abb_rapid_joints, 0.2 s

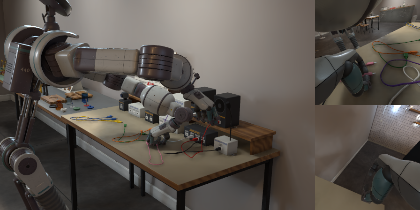R joints 127 77 -126 122 -129 94 -36, 579 -513 1037, 25 0 -97, -1 -100 0, 20, tips 24 30 133, 25 86 135, 9 54 93. L joints 85 -5 -103 56 -89 110 53, 601 -92 800, 12 35 -93, 94 -35 -1, 0, tips 24 -45 133, 27 -72 135, 8 -54 85. Torso joints 525. Base. Camera -589 -1731 1571, 57 78 -26, 81 -59 0
T_ROB_R: MoveAbsJ [127.4,76.5,-125.9,122.3,-128.9,94.0,-36.1], vmax, fine, tool0;
T_ROB_R: g_MoveTo 20.2;
T_ROB_R: Set_thumb [24.1,29.8,133.4];
T_ROB_R: Set_index [25.3,86.5,135.3];
T_ROB_R: Set_middle [8.8,54.3,92.6];
T_ROB_L: MoveAbsJ [85.0,-5.3,-102.9,56.1,-88.5,110.3,52.7], vmax, fine, tool0;
T_ROB_L: g_MoveTo 0.0;
T_ROB_L: Set_thumb [23.8,-45.2,132.5];
T_ROB_L: Set_index [27.4,-71.9,135.4];
T_ROB_L: Set_middle [8.5,-54.4,85.4];
Set_torso [524.7];
Set_base [0.0,0.0,0.0];

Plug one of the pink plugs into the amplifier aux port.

T_ROB_R: g_MoveTo 20.1;
T_ROB_R: Set_thumb [23.9,29.7,133.4];
T_ROB_R: Set_index [25.2,86.4,135.3];
T_ROB_R: Set_middle [8.9,54.2,91.9];
T_ROB_L: Set_thumb [28.5,-70.4,117.0];
T_ROB_L: Set_index [32.2,-47.5,118.7];
T_ROB_L: Set_middle [8.5,-54.5,82.5];
